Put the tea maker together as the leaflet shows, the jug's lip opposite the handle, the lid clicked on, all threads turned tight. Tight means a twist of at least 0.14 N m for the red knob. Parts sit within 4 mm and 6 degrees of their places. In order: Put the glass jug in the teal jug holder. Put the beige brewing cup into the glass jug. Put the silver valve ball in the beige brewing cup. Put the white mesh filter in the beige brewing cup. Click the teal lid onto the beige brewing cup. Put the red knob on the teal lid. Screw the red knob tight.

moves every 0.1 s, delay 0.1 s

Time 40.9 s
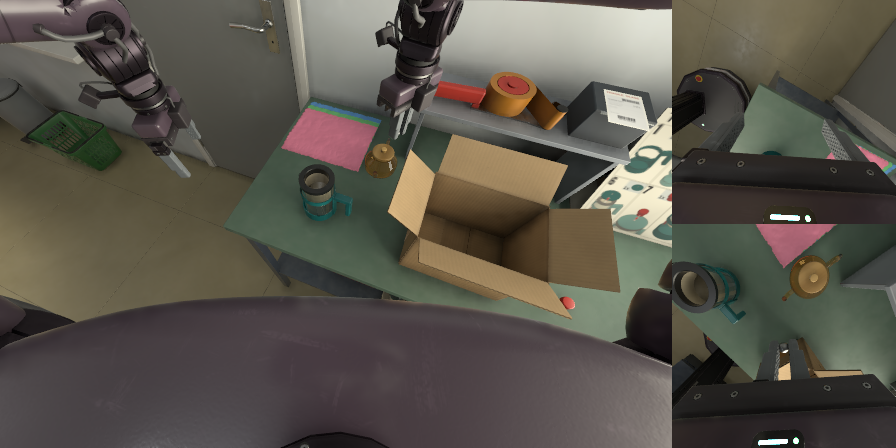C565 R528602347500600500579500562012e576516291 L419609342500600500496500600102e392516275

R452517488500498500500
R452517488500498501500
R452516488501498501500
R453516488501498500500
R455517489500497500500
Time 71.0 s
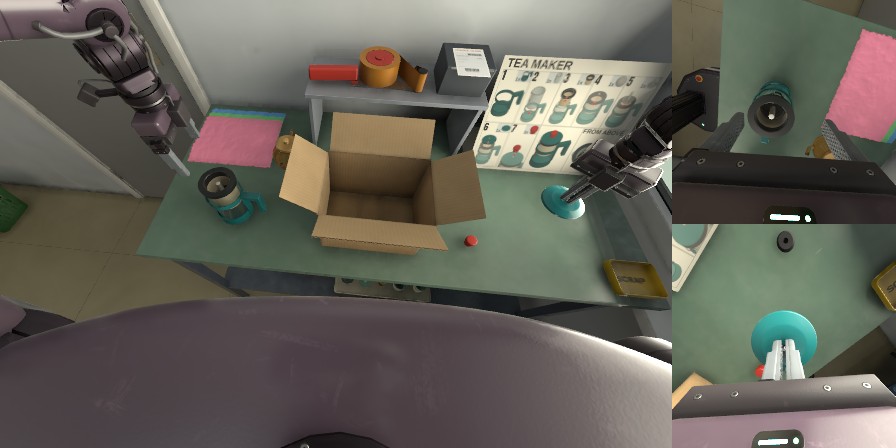C565 R627619320500600501571500429004e628539247 L419608342500600500496500600102e391516275

R454469505499494500500e490471512
R454469505499494501500e488471514
R453468505500493501500e486471514
R453469505500493500500e484472515
R453471505500494500500e482475518
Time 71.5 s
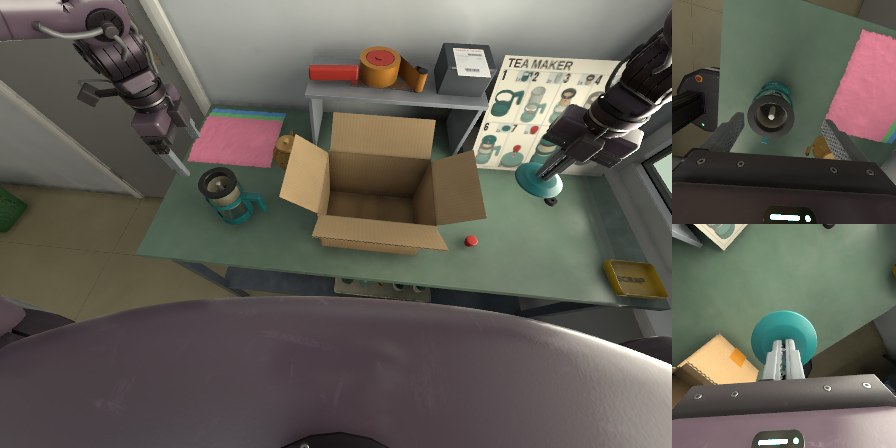C565 R602602323501600500579500439004e622524252 L419608342500600500496500600102e392516275

R451473506500494501500e481477519
R449477506500493501500e477475520
R448481506500493501500e473474520
R448486507500493501500e472479522
R447490507500493500500
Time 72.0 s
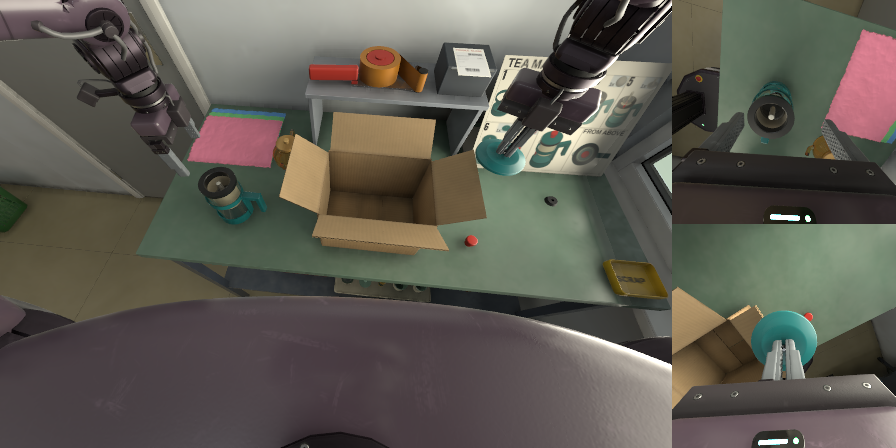C565 R575590328500600500586500449004e610510262 L419608342500600500496500600102e392516275

R446495506500493500500
R445499506500493501500
R448501507500494501500
R452501507500494501500e468494523
R462500504500495501500
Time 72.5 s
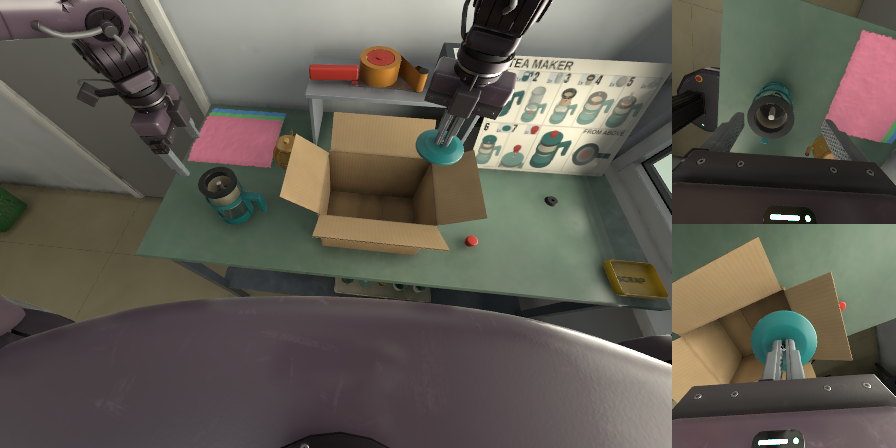C565 R546590332500600499592499460004e594506275 L419609342500600500496500600102e392516275

R474500502501497500500
R489500500501498500500
hold
R502499499500500501500
hold
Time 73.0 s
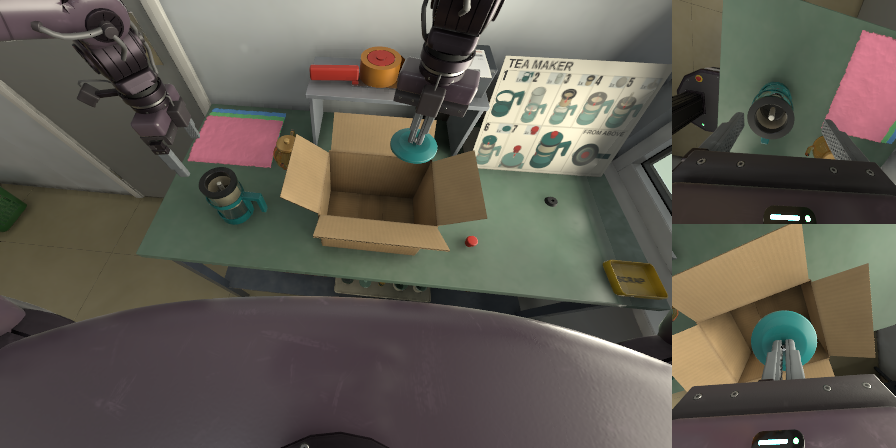C565 R539590333500600500593500463004e589506278 L419609342500600500496500600102e392516275

hold
B500506499
B501516497
B501527495
B502537494
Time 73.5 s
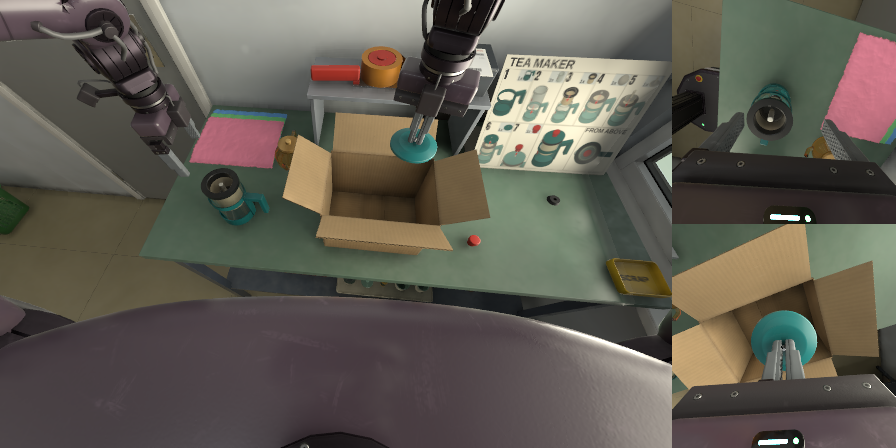C565 R538590333499600500593501463004e587506279 L419608342500600500496500600102e390516275

B502545493
B502551491
B502554490
B503554490
B503552491
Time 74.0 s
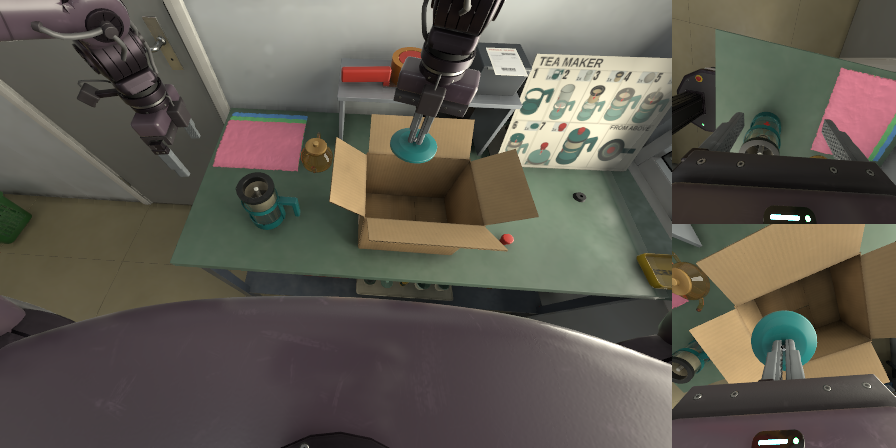C565 R539590333500600500593500463004e590506278 L419609342500600500496500600102e392516275

B502548492
B502542493
B502534494
B501524496
B500512498
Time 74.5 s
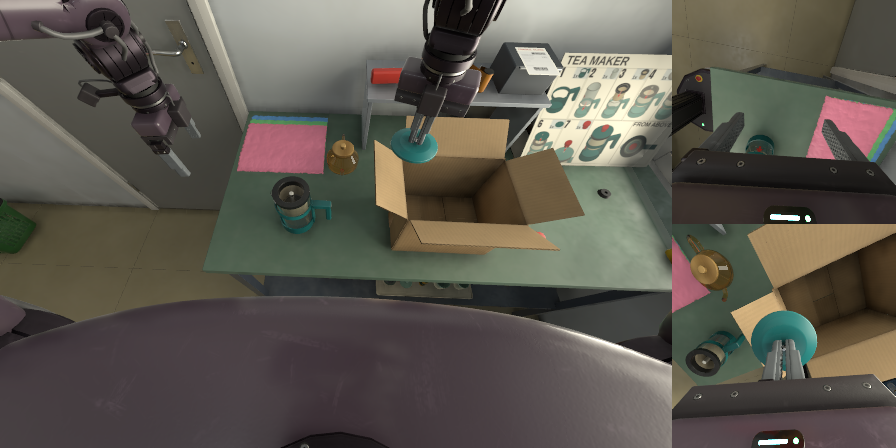C565 R540590333500600500593500463004e591506278 L420609342501600500496500600102e394516275

hold
hold
hold
hold
hold
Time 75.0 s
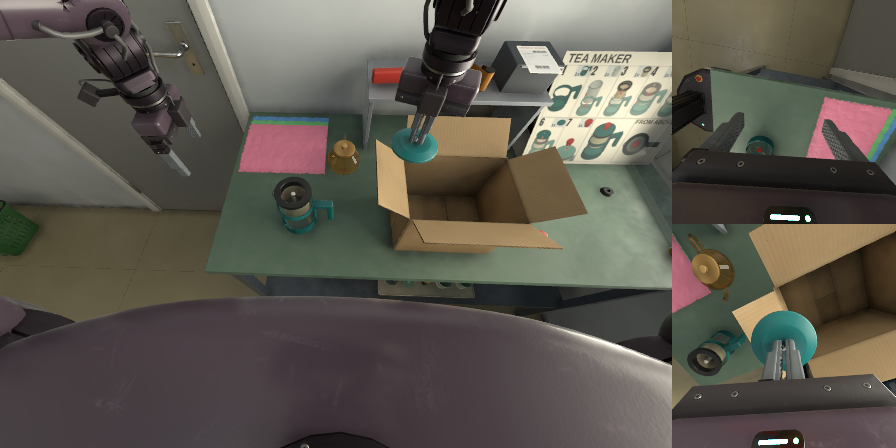C565 R539590333500600500593500463004e589506278 L419608342500600500496500600102e391516275

hold
hold
hold
hold
R491500497500498500500
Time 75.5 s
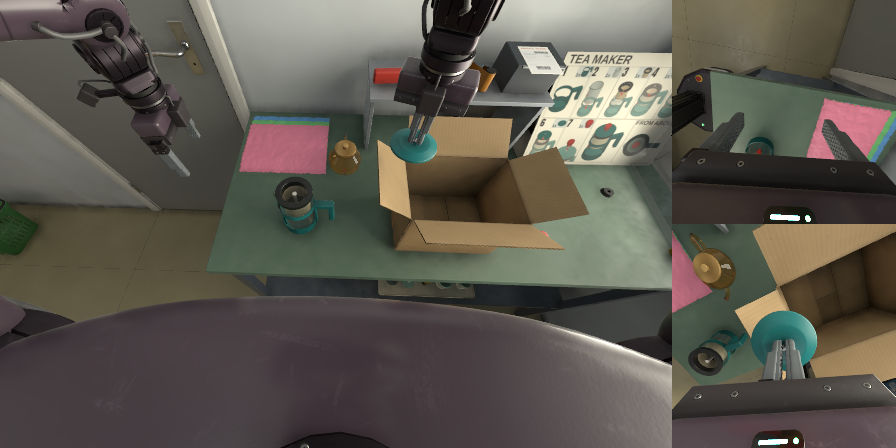C565 R539590333500600500593500463004e589506278 L419609342500600500496500600102e392516275

R479500494500496500500
R467500492500494500500
R458501490500493500500
R454504489500492500500
R453507489500492501500
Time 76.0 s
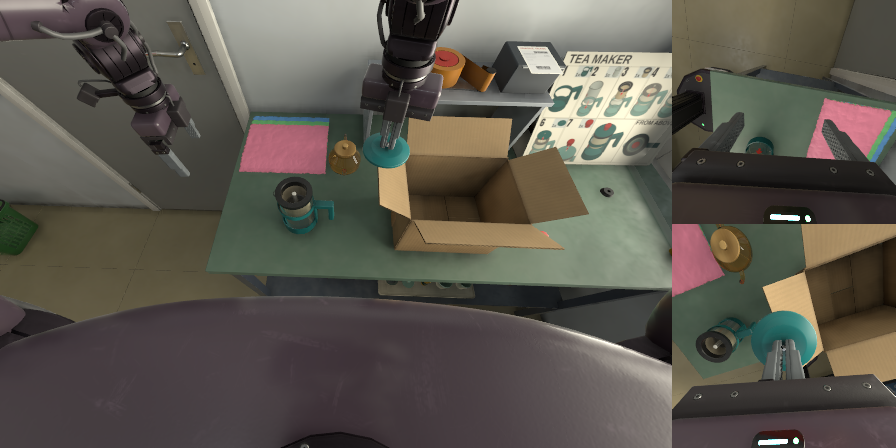C565 R520591329501600499597499474004e578506284 L419609342500600500496500600102e392516275

R453510490501492501500e465503512
R454513491501491500500e462504511
R455517491500491500500e461508512
R456520491500492501500
R457522492501492501500
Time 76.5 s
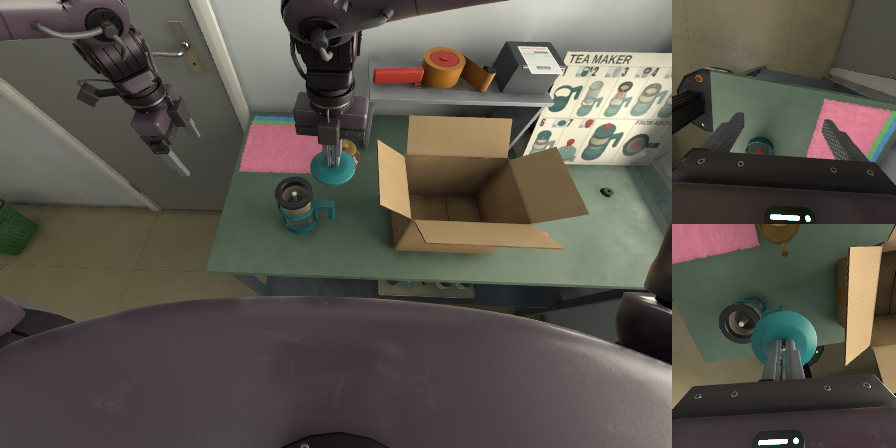C565 R494600325500600499600500490004e559509290 L419609342500600500496500600102e392516275

R459524492501492501500
R463526493500492501500
R469527494500493500500
R482524496501496500500
R495518497501498501500
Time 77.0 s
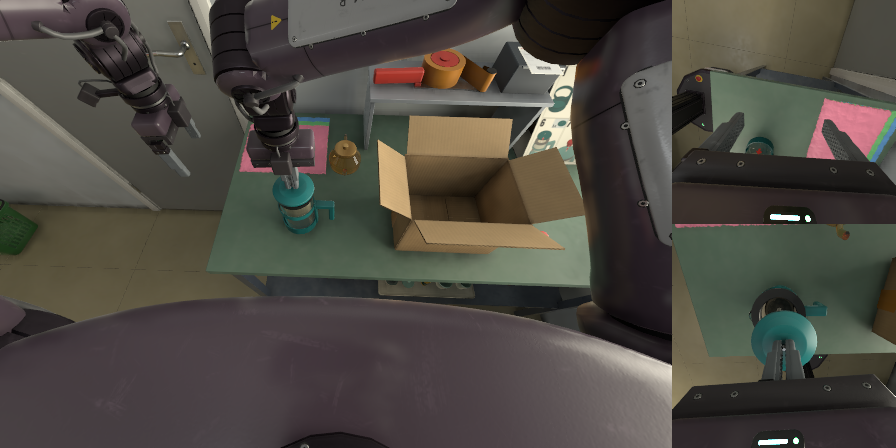C565 R476614322501600500600499503004e541518294 L420609342500600500496500600102e393516275

R501509498500499501500
R502502499
hold
hold
hold
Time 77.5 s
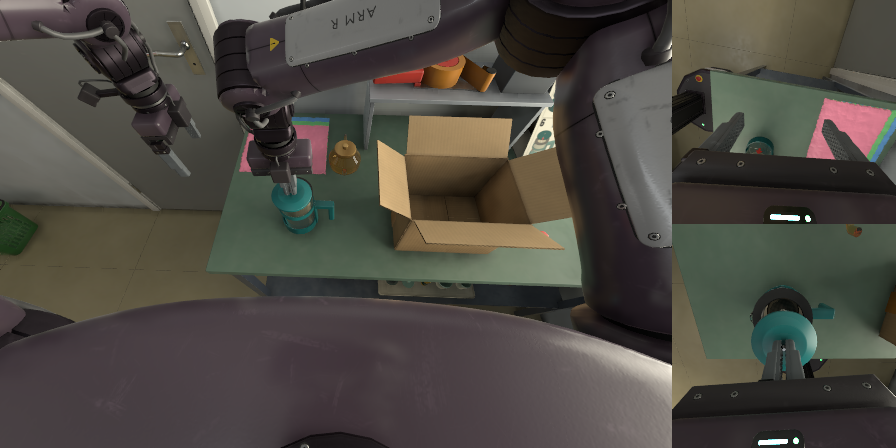C565 R475617322500600500600500504004e541519294 L420609342500600500496500600102e392516275

hold
R503499499
R504500499
hold
hold
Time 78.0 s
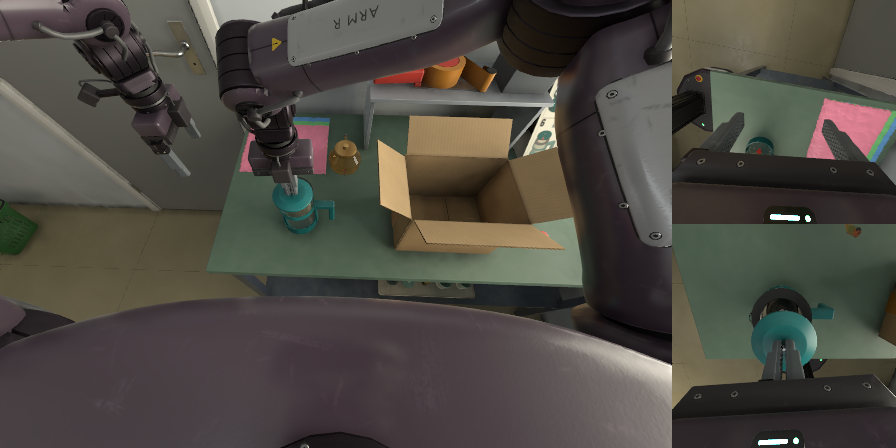C565 R476617322500600500600500504004e542519294 L420609342500600500496500600102e392516275

hold
R500500507
R499502515
R499506515
R500508510501500500500
R501508504
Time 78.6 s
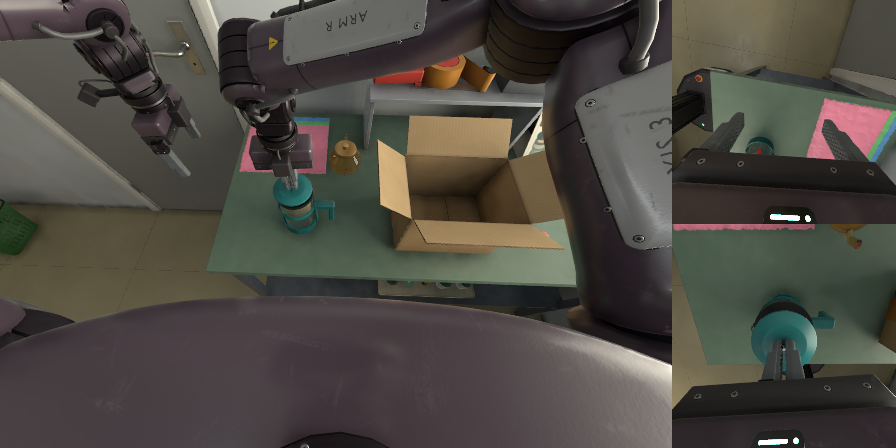C565 R475619328500600500600500504004e539522295 L420609342500600500496500600102e393516275

R501509500
R501507498
R501505498
R501505499
R501507499
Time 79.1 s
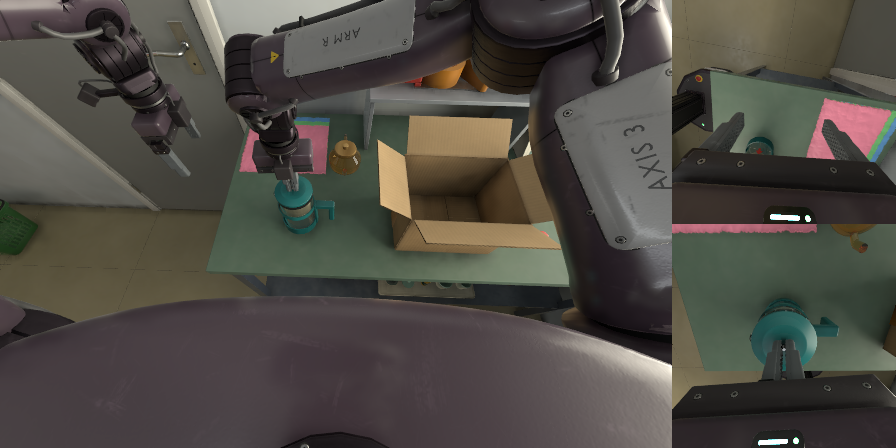C565 R475623329500600501600500504004e538524296 L420609342500600500496500600102e392516275

hold
hold
hold
hold
R501503498500500500516
R501500498
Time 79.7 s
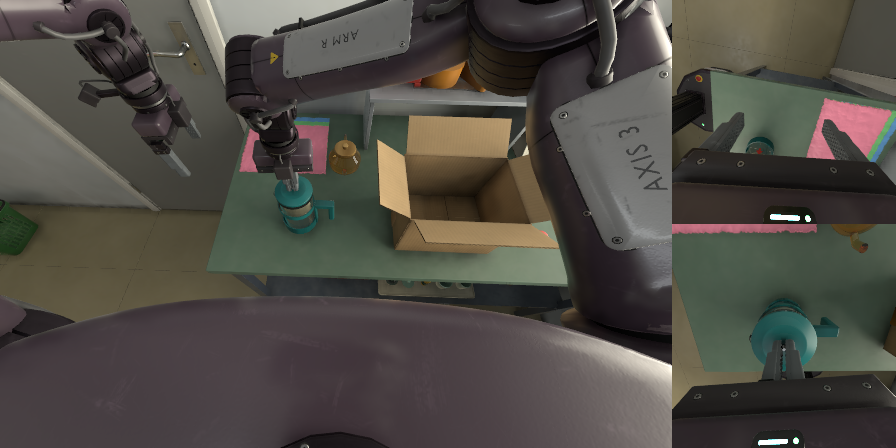C564 R475623329500600501600500504004e538524296 L419609342500600500496500600102e392516276

hold
hold
hold
hold
hold
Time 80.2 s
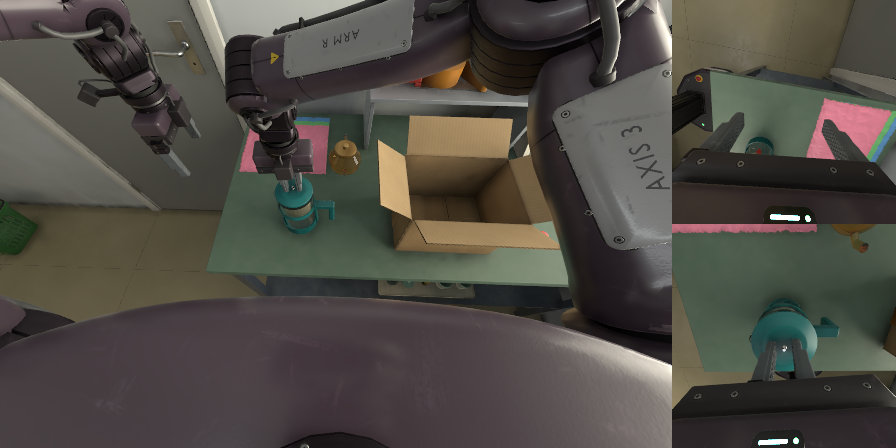C565 R475623328500600500600500504020e538524296 L420609342500600500496500600102e393516275

hold
R501488499 L506501497500500496506
R503476500500500500530e500486494 L511503495501499491500
R511467501500502500500e508480493 L512503493501499490500
R521465502500504500500 L513503493501499489500
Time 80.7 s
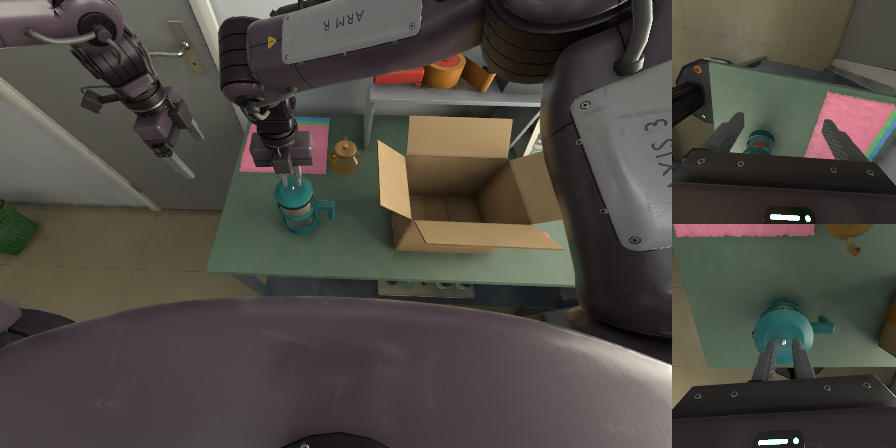C565 R477614329500600500600500503020e541518293 L423610340510599501495500600102e389519272

R534469505500506500500 L518504493501498486500
R544475508500508500500 L522505491501498482500
R549478510500509500500 L524506491502498480500
R549480509500509500500 L523506490502498480500
R550482509500509500500 L523505489502498479500
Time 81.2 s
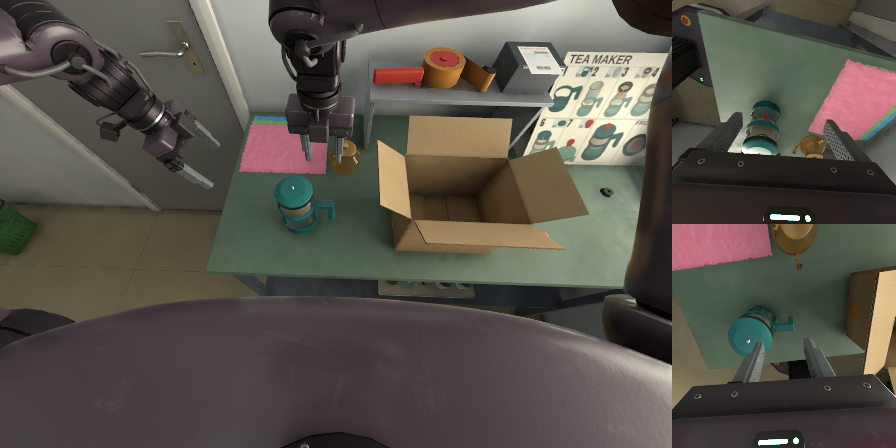C565 R499600334500600501599500488050e560510291 L434613336542591504491500600108e379530263

R550484509501509500500e532491490 L524504490503498478500
R551487510502509499500 L524504490503498478500
R553491510502509499500 L523504490502498479500e491519485
R553495511503508499500 L522504490502498480500e494512488
R553497511504508499500 L521504490503499480500e495509490
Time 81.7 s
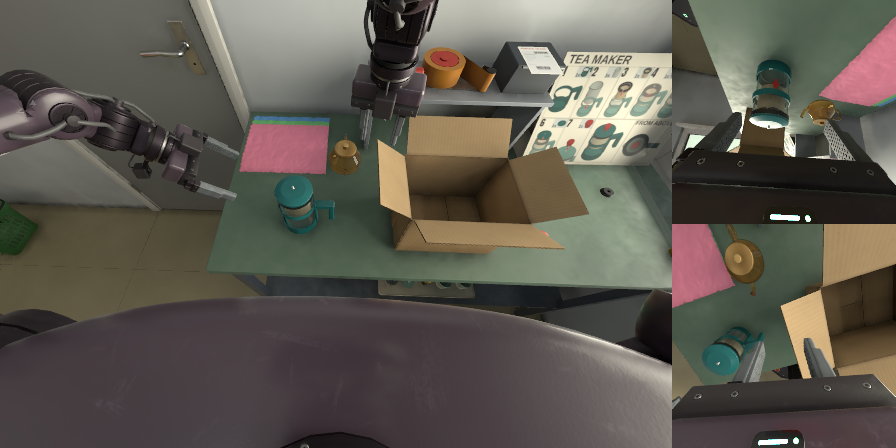C565 R528595340501600505596501471050e580507284 L446616331574567509487500599108e372542254

R553499511504509499500 L521503490503500480500e498508496
R553500511504508499500 L519502491503500482500e501506502
R553500511505508499500 L515502492502500486500e501502505
R554500511505509499500 L511501493501500489500e502502507
R554500511504508499500 L509501494501500491500e502500508
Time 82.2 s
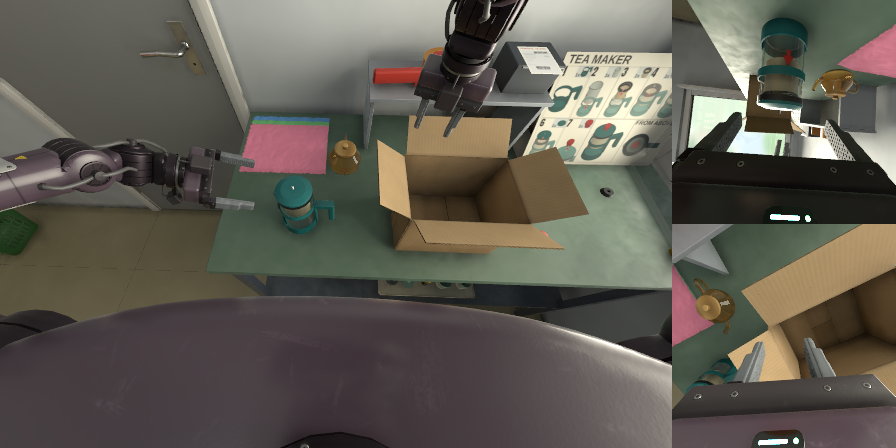C565 R557594346503599513590502456050e595508276 L455618327590541511488500599108e372545253

R553500511504508499500 L507500495502499492500e502501507
R553500511505508499500e521512490 L504500497
R552500510505508499500e522516491 L502499498500500499500
R553500510505509499500e518513492
R554500511505509499500
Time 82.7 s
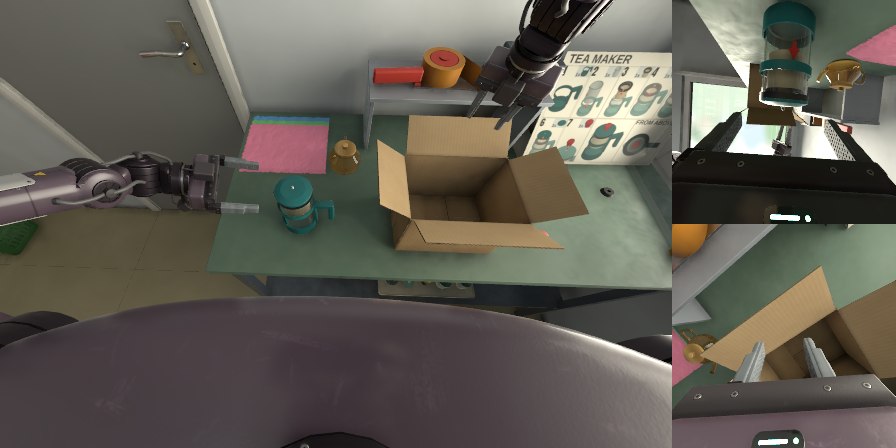C565 R585595353507598520582506443050e607514270 L457618326593534512487500599108e372545254

R553500511505508499500e514515495
R553501509504508499500
R553504506503507499500e511516497
R552507502502506500500e511517497
R551512496500506500500
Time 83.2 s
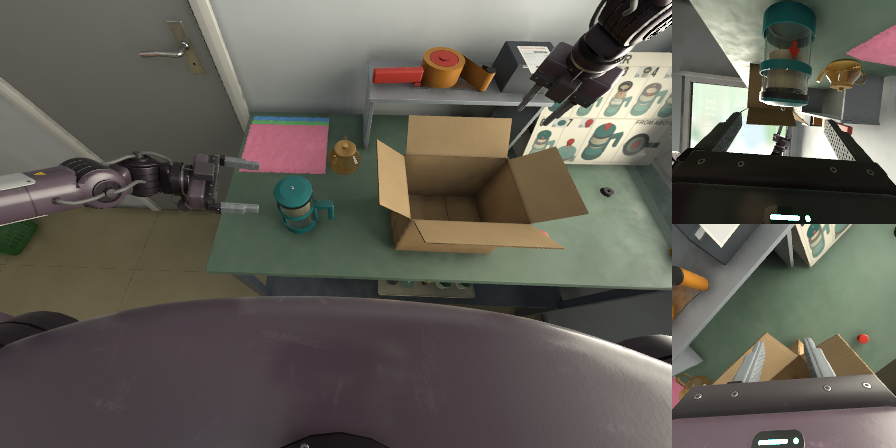C565 R615597357511596525573509433050e615522266 L457618326593535512487500599108e372545254

R549517491498505500500
R545522485496503501500e507518500
R541525480495501502500
R537528475494500502500
R532530471493500502500e505516500
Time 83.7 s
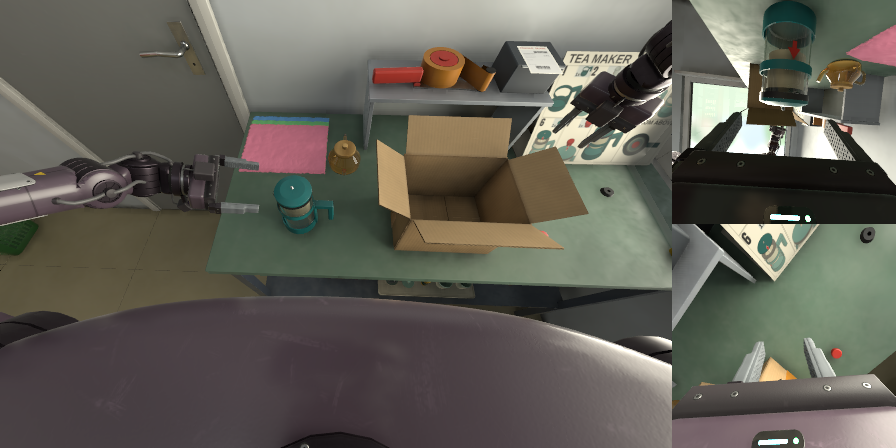C565 R639610348509598516570505429050e619531264 L457618326593535512487500599108e372545254

R523533467494500502500e509519494
R514535463494500503500
R504535461495500503500
R496535459496500503500
R492534459496500503500
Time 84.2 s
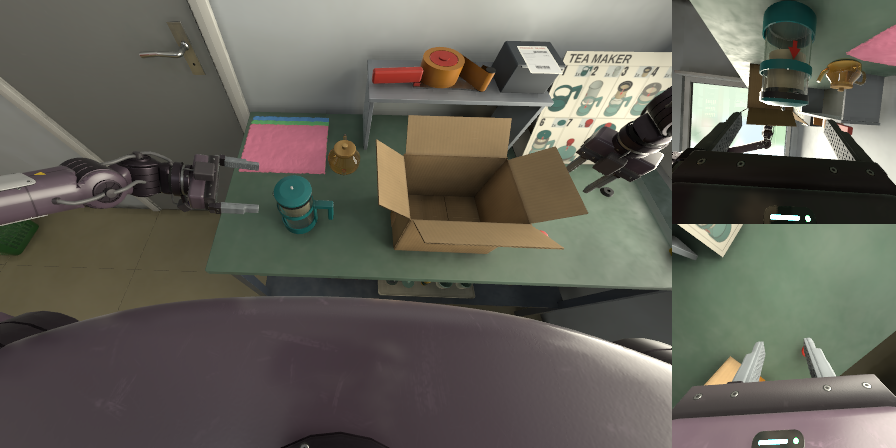C565 R645629329504600506570501428050e625540255 L457618326593535512487500599108e371545254

R491535461496500503500
R491536466497500502500e508521482
R493536472498500502500
R497530482
R498521493
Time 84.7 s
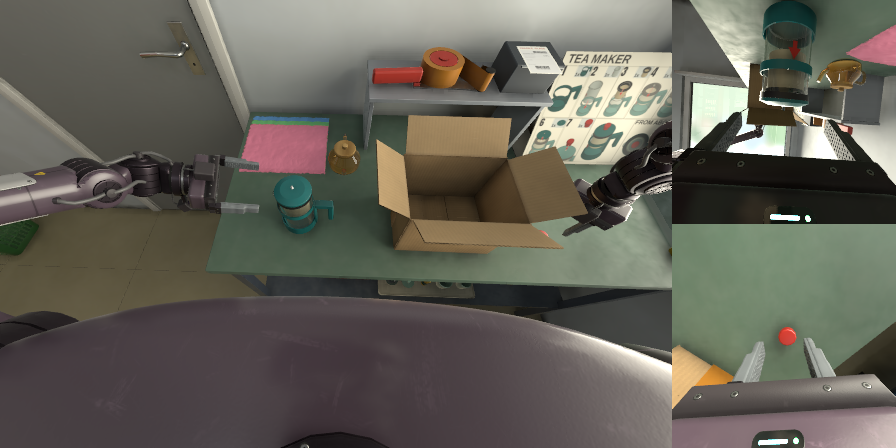C564 R641649313500600500570500428050e629549246 L457618327593535512487500599108e371545255

R498511498
R499503499
hold
hold
hold
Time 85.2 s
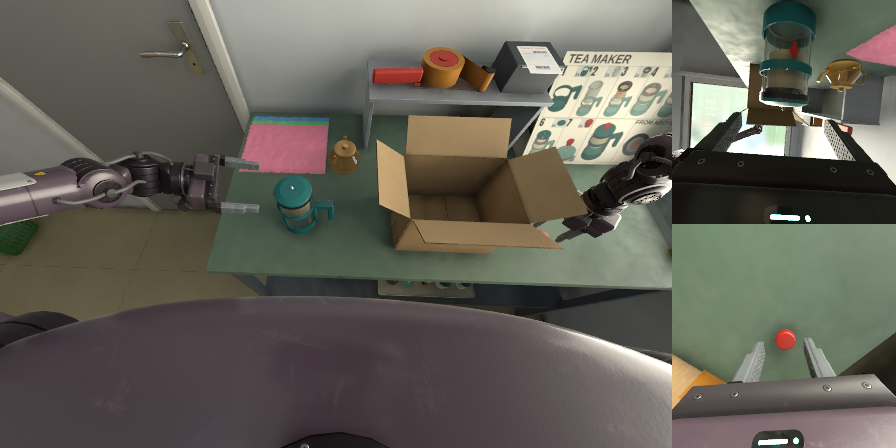C565 R641652312500600501570501428050e629550246 L457618327593535512487500599108e372545255

hold
R498499500 L499499498
hold
hold
hold
R501503498499501500500 L501501496500494500500
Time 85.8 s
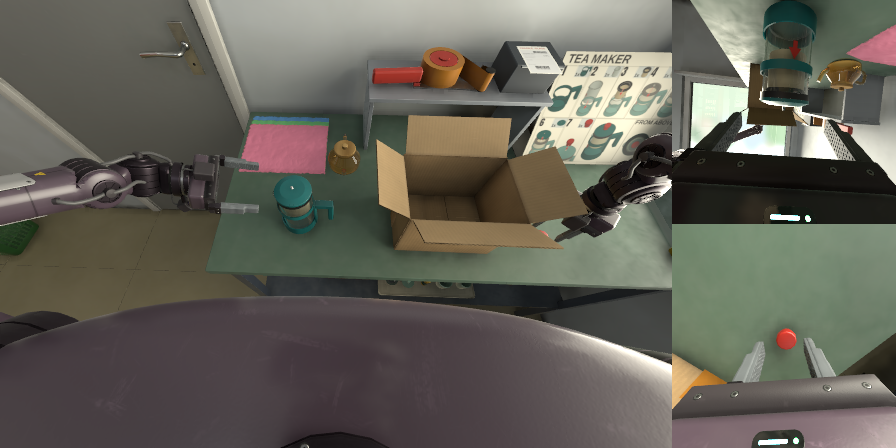C565 R641652313500600501570501428050e629550246 L457618326593535512487500599108e372545254

R502508497 L505502493500488499500e496510480
R501511497 L512504495501488499500e498504492
R500512498 L519506499501491500500e503493512
R499511500 L524510504e510485535
R499509501500500500470 L527510508e517485549
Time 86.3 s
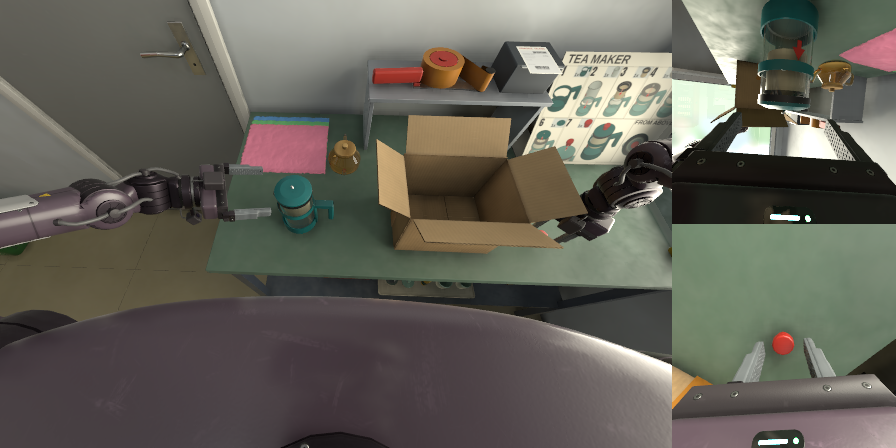C564 R642657312500600500569500428050e628551250 L463621326590534528471500596108e372545257

R500505500 L525509507e519488545
R500502499 L520507505500499500500e520490539
L515505503e523487537
L512503502501500500473e525487535
L507502501e518492523
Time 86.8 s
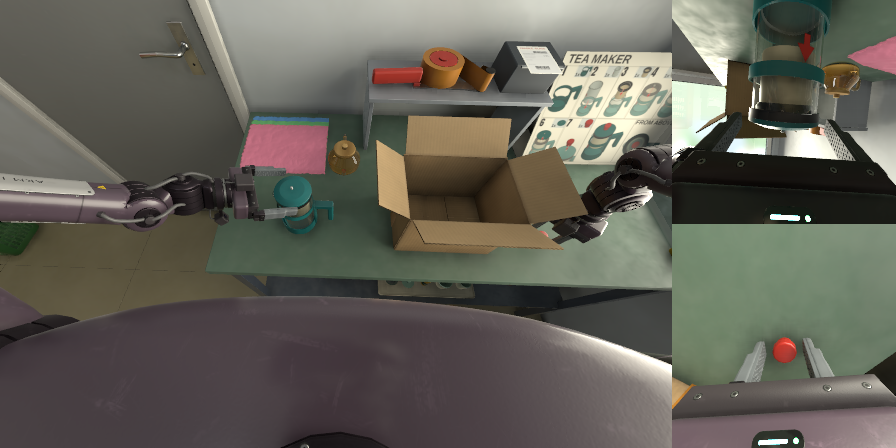C565 R641659312500600500569500428033e628551249 L475625329590534528470500596108e384538277

Le509497511
hold
hold
hold
hold
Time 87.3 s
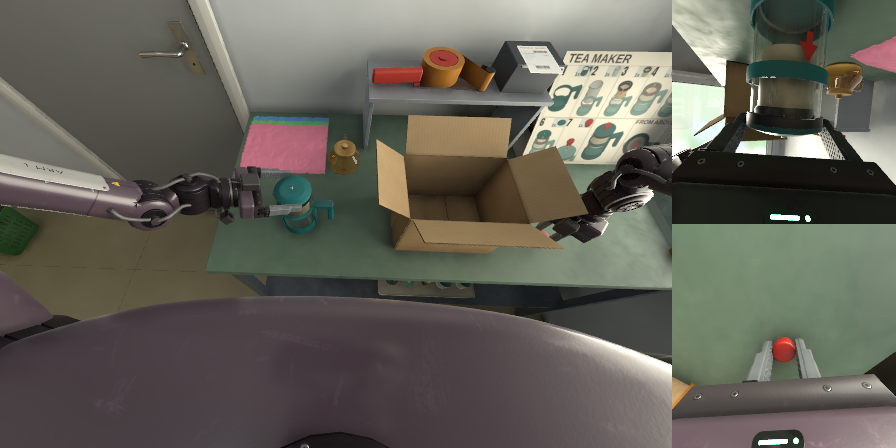C565 R641659312500600500569500428028e628551249 L476625329590534528470500596090e386537280

hold
hold
R499487499
R499475500
R500467505
R502463512501500499500
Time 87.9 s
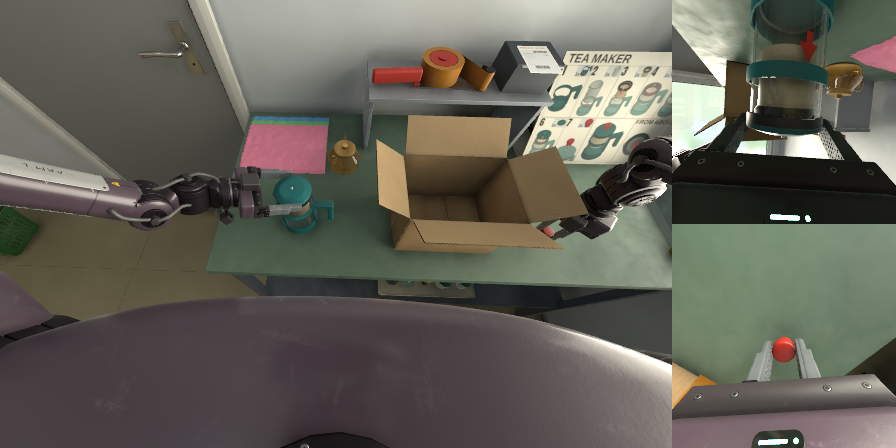C565 R641651313500600500569500428028e629549247 L476625329590534528471499596090e386537280

R505461523502500498500
R507460532502500498500
R508460537503500498500
R507460538503500497500
R505460537503499496500
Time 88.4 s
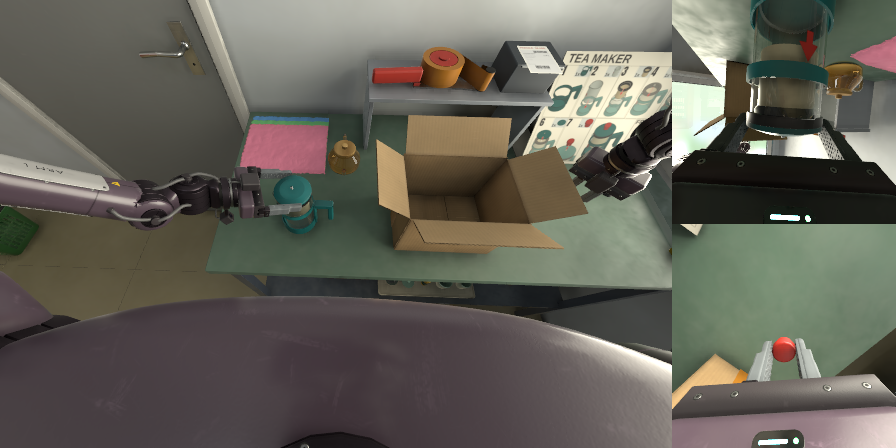C565 R646629331504600505569501428028e625544257 L476625329590534528471500596090e386537280

R501460537504496496500
R491461536504491496500
R481462533504486495500
R471465529505481494500
R463468526505477493500
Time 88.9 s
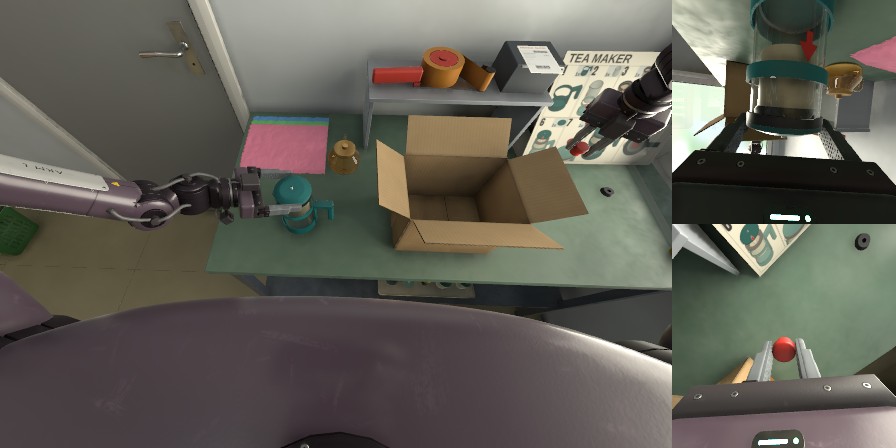C565 R639609350510599514583500444028e618536268 L476625329590534528471500596090e386537279

R458471522504474493500
R455474519504473494500
R452478514502471495500e492485504
R448482508500469495500e489480505
R446487501499467495500e490482504
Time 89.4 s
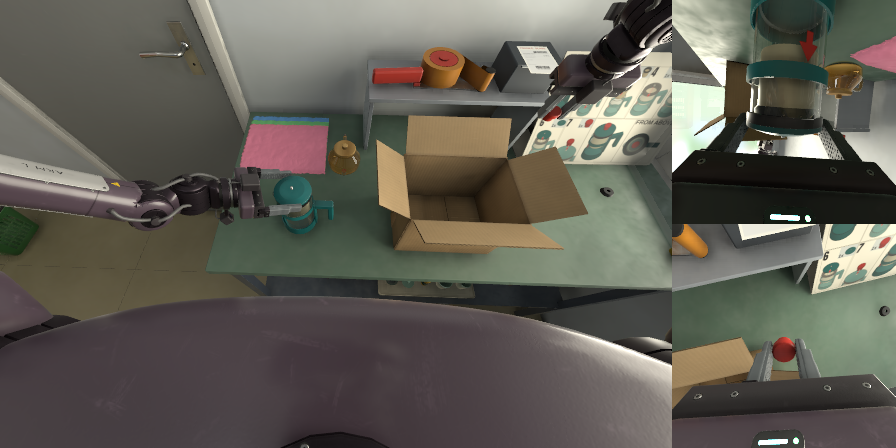C565 R614596360511596525599490494028e614527269 L476626329590534528471500596090e386537279

R445491494497467495500
R446495489495467496500
R446498487495466496500
R446499485495466497500e486490511
R446499485494467496500e480482511
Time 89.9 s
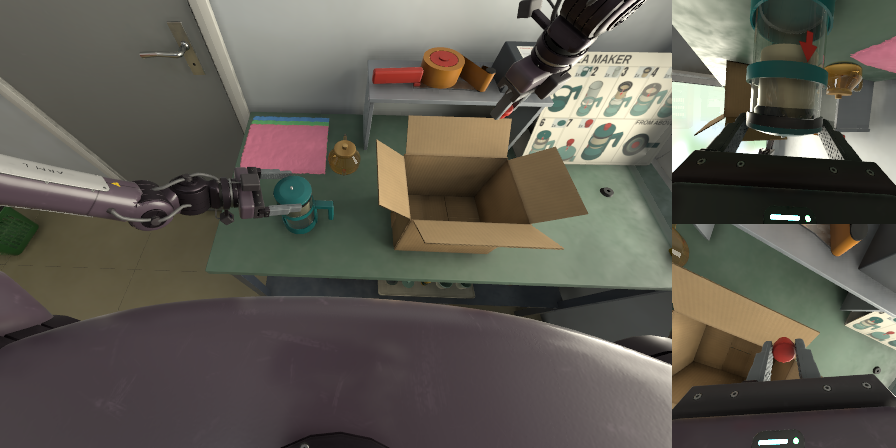C565 R584594355504598522581484556028e610521271 L476626329590534528471500596090e386537279

R446499485494467496500e477482513
R446499485495467497500e477486514
R447499485495466497500
R448499484495466497500 L500499499500500500500
R447499485495467498500
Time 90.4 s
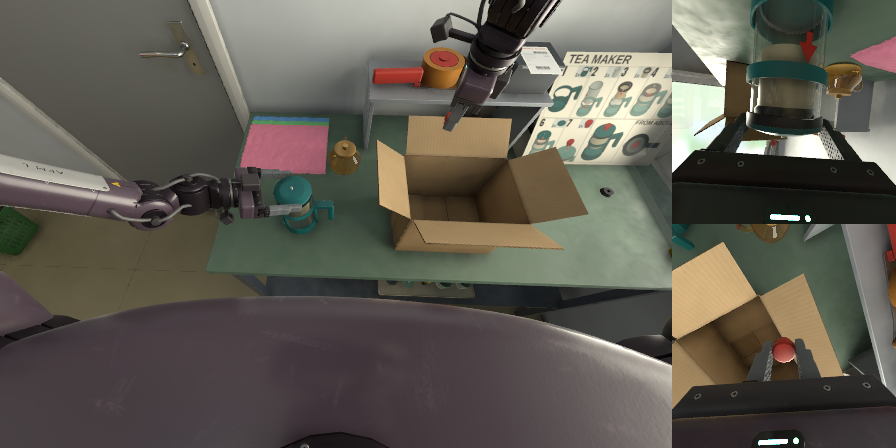C565 R555593348500599513529488595028e598513278 L477626329590534528471500596090e386537280

R447499485495466498500
R447498485496466498500
R447499485496467498500
R448501485496467498500
R449504485497467498500
